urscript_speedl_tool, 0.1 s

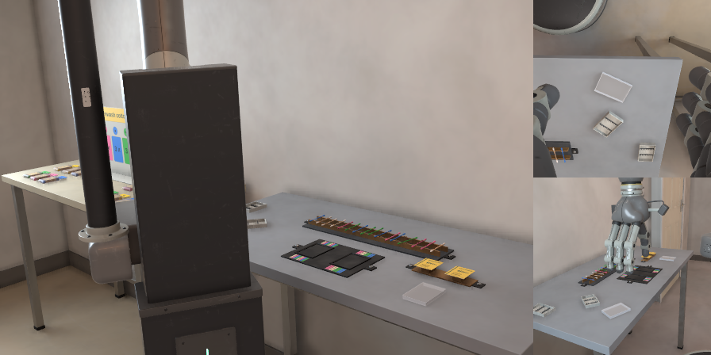R -253 362 1587, 0 100 -1, -68 0 73, 139, tips 0 -83 177, 30 80 179, 0 80 179, -30 80 179. Base. Camera 580, -1 24 97, 100 5 0

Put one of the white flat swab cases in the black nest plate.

speedl(in_tool([-0.218, 0.060, 0.081, 0.00, 0.00, 0.00]), a=5)
rq_move(48)
set_thumb([0.000, 0.028, 0.000])
set_index([0.000, -0.050, -0.001])
set_middle([0.000, -0.050, -0.001])
set_ring([0.000, -0.050, -0.001])
set_base([0.000, 0.000, 0.00])
